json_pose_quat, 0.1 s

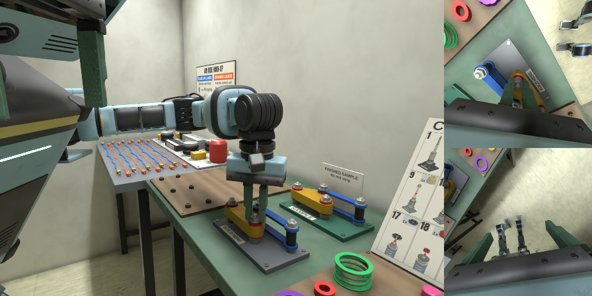R 398 -169 311, 0 0 -100, 0 -100 0, 110. L 577 128 66, 0 0 -100, -97 26 0, 16. Base. Camera 558 -380 317, -9 97 -22, 100 9 -1
{"right": {"position": [0.398, -0.169, 0.311], "rotation": [0.001, -1.000, 0.001, 0.000], "gripper": 0.110}, "left": {"position": [0.577, 0.128, 0.066], "rotation": [0.000, -0.608, 0.794, 0.002], "gripper": 0.016}, "base": [0.000, 0.000, 0.000]}

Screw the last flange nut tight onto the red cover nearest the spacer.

{"right": {"position": [0.398, -0.168, 0.311]}, "left": {"rotation": [0.001, -0.386, 0.923, 0.002], "gripper": 0.008}}
